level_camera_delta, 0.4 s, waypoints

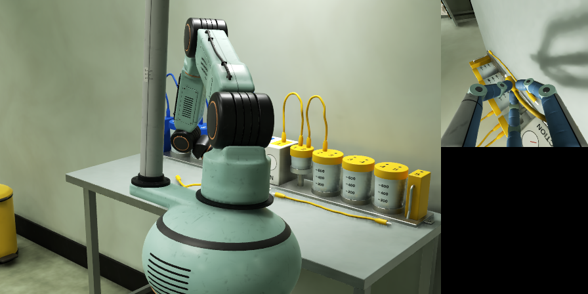R 110 594 1722, 83 54 -13, -25 57 78, 7, tips 0 -13 145, 10 5 145, -10 5 145. Base. Camera 676, 0 27 96, 100 0 0

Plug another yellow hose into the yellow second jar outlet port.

R546445498527517509509t500520488i471485478m528485478 B500500500
